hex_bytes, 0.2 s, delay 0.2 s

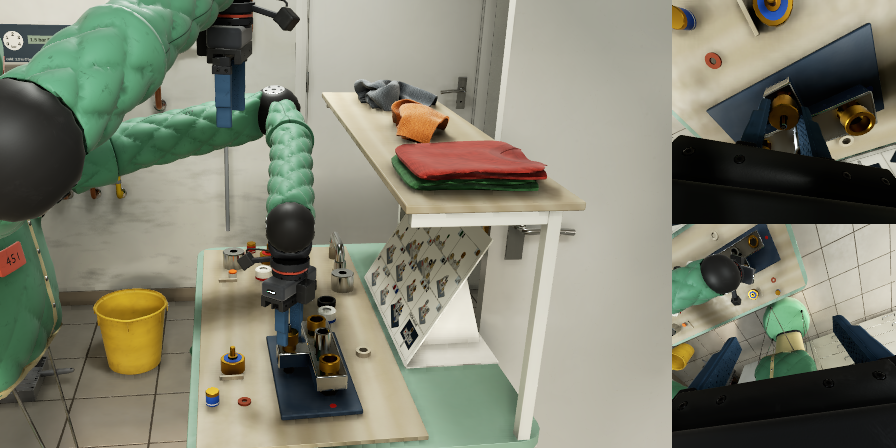R -145 217 1054, 0 100 0, -3 0 -100, 110. L -65 654 1190, 0 100 0, 51 0 86, 33. Camera 1593, 1 35 94, 100 -3 0

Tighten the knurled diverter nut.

8008008008008008000008008008007FF8007F190B
